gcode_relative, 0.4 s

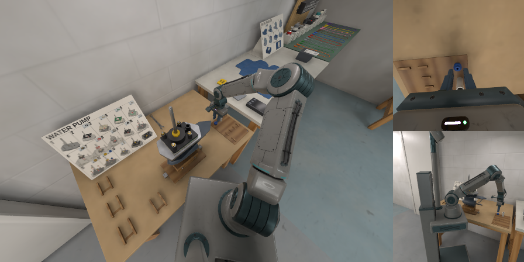R 588 116 58, 0 0 -100, 63 78 0, 24. Base. Head 9 55. Camera -5 161 739, 57 9 -82, 15 -99 0

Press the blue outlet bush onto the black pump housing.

G91 G1 X-1.2 Y-1.2 Z-17.2
